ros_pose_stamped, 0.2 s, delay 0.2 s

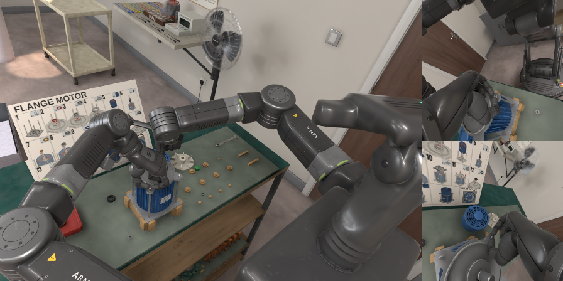R 529 -54 1041, -4 4 -100, 69 -72 -6, 2, tips 17 34 107, 19 57 108, 6 45 63, -10 43 56, -22 42 51. L 434 45 1044, 0 -2 -100, 66 75 -1, 0, tips 20 -35 107, 19 -55 108, 7 -45 62, -10 -43 56, -22 -42 51. Base. Camera -4 337 1664, 52 -59 -62, -64 -75 17
right_pose: {position: {x: 0.5291, y: -0.0535, z: 1.0414}, orientation: {x: -0.927, y: -0.374, z: 0.011, w: 0.029}}
right_gripper: {position: 0.0017}
right_thumb: {thumb_x: 0.0174, thumb_y: 0.0345, thumb_z: 0.1070}
right_index: {index_x: 0.0187, index_y: 0.0569, index_z: 0.1077}
right_middle: {middle_x: 0.0061, middle_y: 0.0454, middle_z: 0.0627}
right_ring: {ring_x: -0.0098, ring_y: 0.0431, ring_z: 0.0561}
right_little: {little_x: -0.0221, little_y: 0.0421, little_z: 0.0507}
left_pose: {position: {x: 0.4343, y: 0.0445, z: 1.0437}, orientation: {x: 0.353, y: 0.935, z: -0.008, w: 0.004}}
left_gripper: {position: 0.0000}
left_thumb: {thumb_x: 0.0201, thumb_y: -0.0348, thumb_z: 0.1066}
left_index: {index_x: 0.0188, index_y: -0.0549, index_z: 0.1077}
left_middle: {middle_x: 0.0068, middle_y: -0.0446, middle_z: 0.0625}
left_ring: {ring_x: -0.0100, ring_y: -0.0432, ring_z: 0.0559}
left_little: {little_x: -0.0217, little_y: -0.0416, little_z: 0.0513}
base: {forward: 0.0000, left: 0.0000, turn_left: 0.000}

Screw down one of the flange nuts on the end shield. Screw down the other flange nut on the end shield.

right_pose: {position: {x: 0.5302, y: -0.0527, z: 1.0413}, orientation: {x: -0.888, y: -0.460, z: 0.015, w: 0.028}}
right_gripper: {position: 0.0000}
right_thumb: {thumb_x: 0.0174, thumb_y: 0.0344, thumb_z: 0.1070}
right_ring: {ring_x: -0.0100, ring_y: 0.0425, ring_z: 0.0560}
right_little: {little_x: -0.0215, little_y: 0.0413, little_z: 0.0513}
left_pose: {position: {x: 0.4335, y: 0.0471, z: 1.0413}, orientation: {x: 0.260, y: 0.965, z: -0.010, w: -0.003}}
left_thumb: {thumb_x: 0.0199, thumb_y: -0.0344, thumb_z: 0.1063}
left_index: {index_x: 0.0187, index_y: -0.0549, index_z: 0.1078}
left_middle: {middle_x: 0.0068, middle_y: -0.0446, middle_z: 0.0628}
left_ring: {ring_x: -0.0099, ring_y: -0.0427, ring_z: 0.0560}
left_little: {little_x: -0.0213, little_y: -0.0416, little_z: 0.0513}
base: {forward: 0.0000, left: 0.0001, turn_left: 0.000}
